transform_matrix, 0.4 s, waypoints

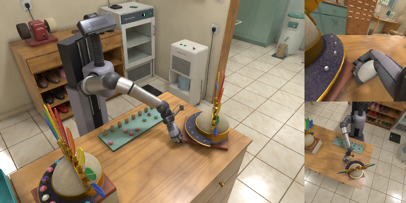R 690 -201 16, 53 21 -82, 35 -94 -2, 0, tips 17 37 68, 14 50 107, 5 37 63, -9 34 56. Base. Camera 893 -984 839, -35 73 -58, 90 43 -1
matrix: 0.769 0.354 0.533 0.690 0.281 -0.935 0.215 -0.201 0.575 -0.015 -0.818 0.016; gripper: 0.000; thumb: 0.017 0.037 0.068; index: 0.014 0.050 0.107; middle: 0.005 0.037 0.063; ring: -0.009 0.034 0.056
base: 0.000 0.000 0.000

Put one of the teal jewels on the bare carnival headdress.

matrix: 0.781 0.312 0.541 0.674 0.247 -0.950 0.192 -0.168 0.574 -0.016 -0.819 0.015; thumb: 0.018 0.037 0.068; index: 0.018 0.025 0.097; ring: -0.009 0.033 0.056
